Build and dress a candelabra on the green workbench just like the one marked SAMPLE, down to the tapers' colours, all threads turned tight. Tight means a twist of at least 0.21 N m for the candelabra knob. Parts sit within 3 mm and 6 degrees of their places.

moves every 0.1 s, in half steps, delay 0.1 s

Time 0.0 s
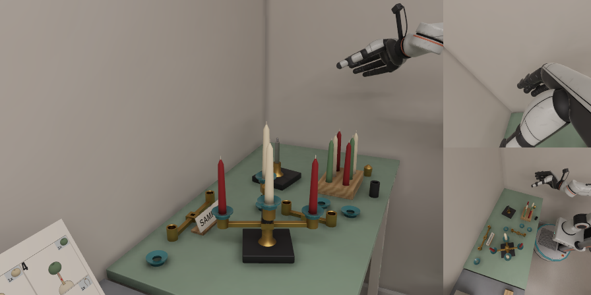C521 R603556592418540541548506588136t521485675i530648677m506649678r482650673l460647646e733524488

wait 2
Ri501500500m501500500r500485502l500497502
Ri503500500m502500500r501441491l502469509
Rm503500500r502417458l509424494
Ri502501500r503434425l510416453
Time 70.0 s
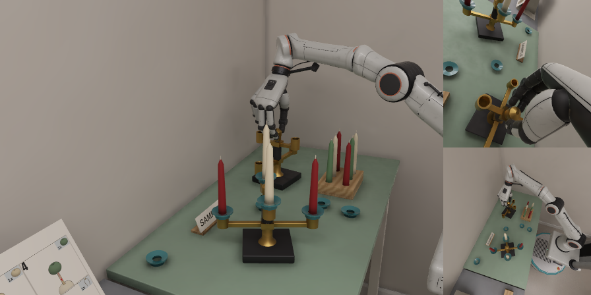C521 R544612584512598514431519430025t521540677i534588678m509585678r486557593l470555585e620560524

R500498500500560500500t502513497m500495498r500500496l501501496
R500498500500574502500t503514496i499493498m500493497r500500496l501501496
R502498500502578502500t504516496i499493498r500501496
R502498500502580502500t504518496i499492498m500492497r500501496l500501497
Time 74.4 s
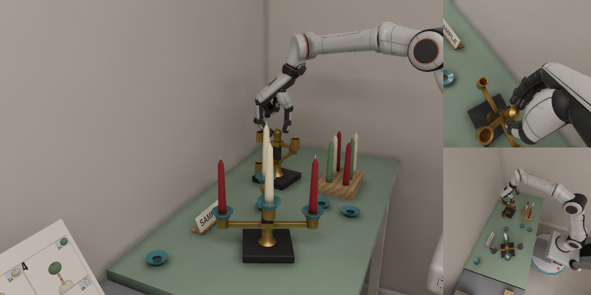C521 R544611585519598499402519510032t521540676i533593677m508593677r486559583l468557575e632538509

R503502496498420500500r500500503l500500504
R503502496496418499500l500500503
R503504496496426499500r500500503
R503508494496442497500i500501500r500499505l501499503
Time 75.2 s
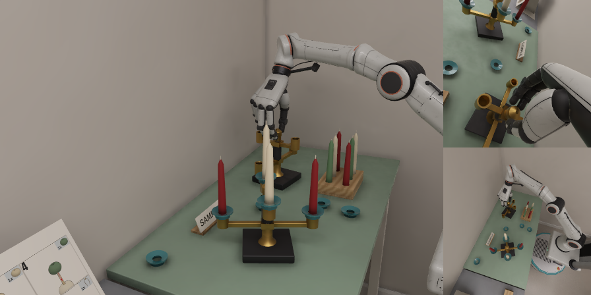C521 R544612585512598515431519430028t521541677i533591678m509590678r486557594l470555585e620559524

Ri500497500m500496500
Ri500497500m500496500
Ri500497500m500500501
R502498498500514500500i500497500m500501500
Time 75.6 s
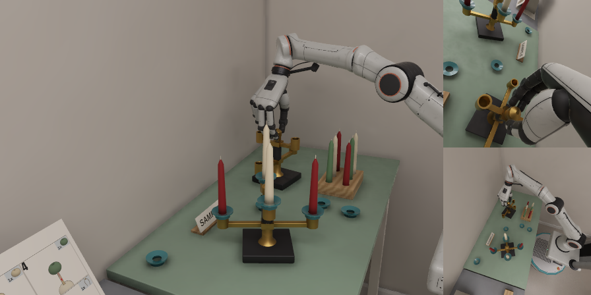C521 R544613584513598514431519430026t521539676i533587678m509586678r486557594l470555585e620560524

R502500500500536500500i500496500
R502498500500560500500t501502500i500501500m500498499
R500498502502576502500t501509498i500498499m500494498r500500497l501501498
R501498504502582502500t502516496i499495498m499491497r500500496l501501496
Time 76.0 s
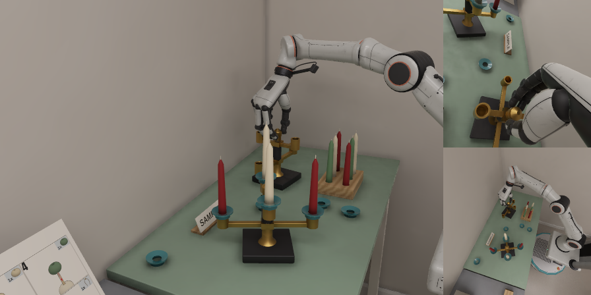C521 R544613584518598508412520456025t521540676i534586678m509587678r486558594l470555585e624552520

R502496502502582502500t502518495i499493498m499489496r500500496
R502496502504580503500r500500496l501501496
R502496500504576503500i499493498r500500496l501501496
R504496501504574503500r500501496
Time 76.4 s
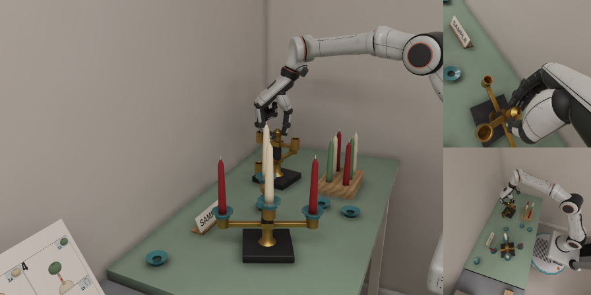C521 R544613585519598496403520513022t521543676i534585677m509587678r486558588l470557580e631540511

R504496501504570501500r500501496l500501497
R504496499504570501500
R504496499502572500500m499488496r500501496l500501497
R504496499502568498500
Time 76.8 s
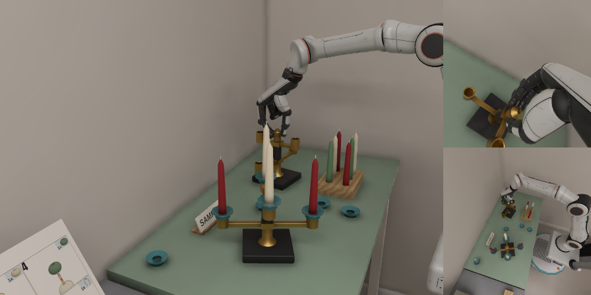C521 R544613585514598487424519562021t521543676i534585677m509587678r486558584l470558576e634533502

R505496497502572498500t501515496m500488495r499501497l500501497
R505496497500572498500
R507496497500574498500r499502498
R505498495500582498500
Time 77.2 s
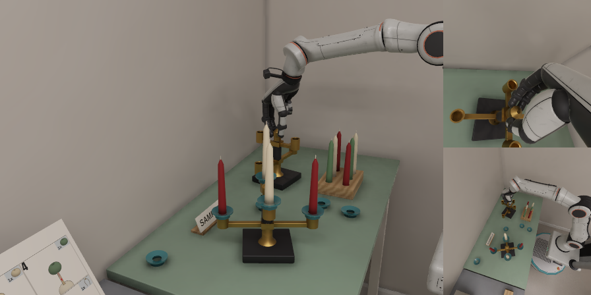C521 R544613585505598482466519592021t521544676i534585677m509588678r486559580l469559573e633532499

R505496495500590498500
R505496495499596496500
R505496493497602495500
R505496493498598498500
